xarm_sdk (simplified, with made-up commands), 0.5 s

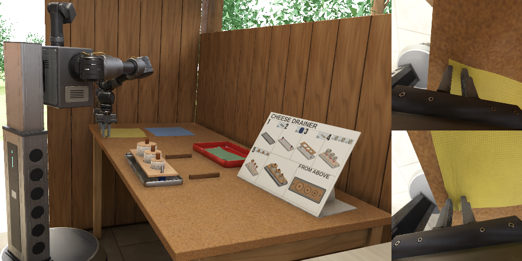R 348 25 13, 0 0 -100, 89 -45 0, 18. L 456 212 13, 0 1 -100, 90 -45 0, 19. Base. Camera -840 -1636 458, 75 63 -19, 65 -76 6
right.set_servo_cartesian([347.8, 25.0, 13.2, -180.0, -0.1, 63.5])
right.set_gripper_position(142)
left.set_servo_cartesian([456.2, 211.9, 13.2, -179.8, -0.2, 63.5])
left.set_gripper_position(146)
base.move(0.0, 0.0, 0.0)

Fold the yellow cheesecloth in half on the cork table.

right.set_servo_cartesian([353.5, 21.6, 10.1, -180.3, 0.2, 63.5])
right.set_gripper_position(84)
left.set_servo_cartesian([462.2, 209.8, 10.1, -180.1, 0.2, 63.5])
left.set_gripper_position(85)
